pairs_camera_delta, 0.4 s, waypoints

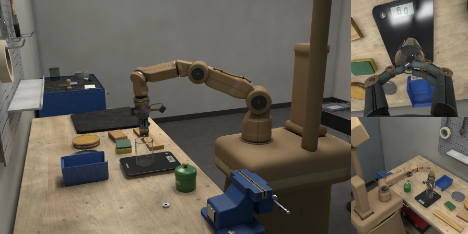R -121 72 1341, 3 96 28, 17 28 -95, 11, tips 0 -15 108, 10 10 109, -10 10 109. Camera 580, -2 -96 -29

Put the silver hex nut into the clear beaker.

position x=-1 y=+18 z=+6 rotation rx=+0.1 ry=+0.2 rz=+0.4 grip=-11 thumb thumb_x=+0 thumb_y=+4 thumb_z=-2 index index_x=+0 index_y=-3 index_z=-2 middle middle_x=+0 middle_y=-4 middle_z=-2
